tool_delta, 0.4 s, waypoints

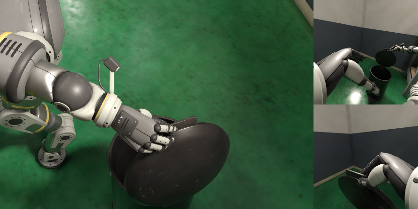R 64 629 392, 74 63 22, 51 -33 -79, 2, tips 13 23 104, 18 37 104, 3 38 104, -11 38 102, -23 39 92. L -102 557 913, -15 58 -80, -92 21 33, 81, tips 13 10 103, 18 -89 104, 3 -89 105, -11 -90 102, -24 -88 86. Camera 1236, 4 81 59, 100 -5 0

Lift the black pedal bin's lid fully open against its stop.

R485540502497497516498t500511498i498492496m500499500r501498499l500500500 L500500500
